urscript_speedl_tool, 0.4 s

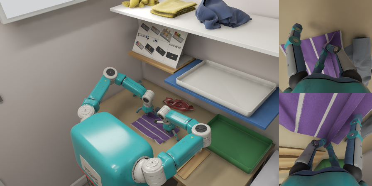R 119 1123 1067, 21 96 17, 88 -26 39, 0, tips 0 -4 124, 83 0 119, 0 8 128, -76 0 122. L -38 1122 1256, -9 96 26, 29 -23 93, 0, tips 0 8 126, 75 0 122, 0 0 125, -75 0 122. Base. Camera 1153, -5 59 80, 100 8 0

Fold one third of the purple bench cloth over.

speedl(in_tool([0.000, 0.001, -0.004, 0.00, 0.07, -0.09]), a=5) # right
rq_move(255) # right
set_thumb([0.000, 0.000, 0.000]) # right
set_index([0.000, 0.000, 0.000]) # right
set_middle([0.000, 0.000, 0.000]) # right
set_ring([0.000, 0.000, 0.000]) # right
speedl(in_tool([0.001, 0.003, -0.004, 0.00, 0.05, 0.01]), a=5) # left
rq_move(255) # left
set_thumb([0.000, 0.000, 0.000]) # left
set_index([0.000, 0.000, 0.000]) # left
set_middle([0.000, 0.000, 0.000]) # left
set_ring([0.000, 0.000, 0.000]) # left
set_base([0.000, 0.000, 0.000])
